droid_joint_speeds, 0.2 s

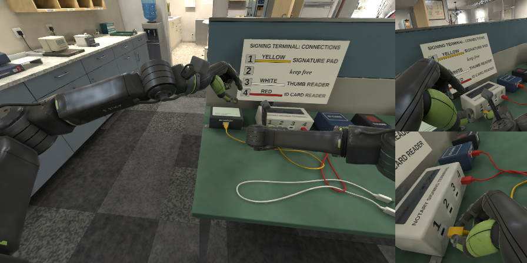R joints 95 29 -116 88 -144 90 5, 653 -256 35, 82 -4 -56, -7 -100 -2, 2, tips 15 35 124, 16 59 125, 7 45 64, -10 43 57, -21 41 52. L joints 94 34 -76 106 -121 35 -109, 525 -63 261, 17 -71 -68, -80 31 -52, 16, tips 15 -26 124, 15 -69 126, 6 -44 74, -10 -40 66, -22 -39 59. Torso joints 273. Base. Head 5 39. Camera 108 7 453, 77 7 -63, 9 -100 0

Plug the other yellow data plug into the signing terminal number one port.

[-0.02, -0.09, 0.06, -0.18, 0.12, 0.03, -0.05, 1.00, 0.000, 0.010, -0.003, 0.000, -0.007, -0.003, 0.000, 0.000, 0.000, 0.000, 0.000, 0.000, -0.002, 0.000, -0.006, 0.00, 0.00, 0.00, 0.00, 0.00, 0.00, 0.00, 0.84, 0.000, 0.000, 0.000, 0.000, 0.000, 0.000, 0.000, 0.000, 0.000, 0.000, 0.000, 0.000, 0.000, 0.000, 0.000, 0.000, 0.000, 0.000, 0.00, 0.00, 0.00]
